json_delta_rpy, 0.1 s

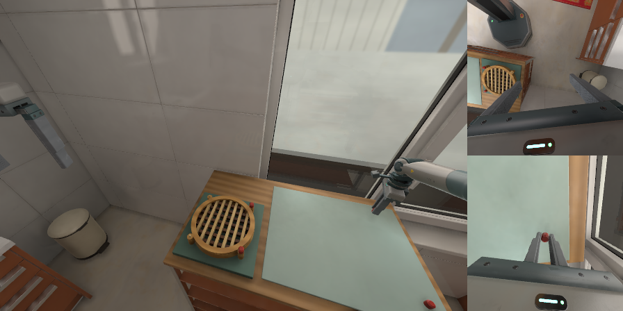R 588 -704 65, 0 0 -100, 82 -57 1, 21. L 474 423 500, 0 0 -100, 0 100 0, 128. Base. Camera 142 -8 740, 80 -6 -59, -7 -100 0

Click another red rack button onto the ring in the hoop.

{"right": {"position": {"x": 4.1, "y": 23.4, "z": 1.9}, "grip": 0.00}}
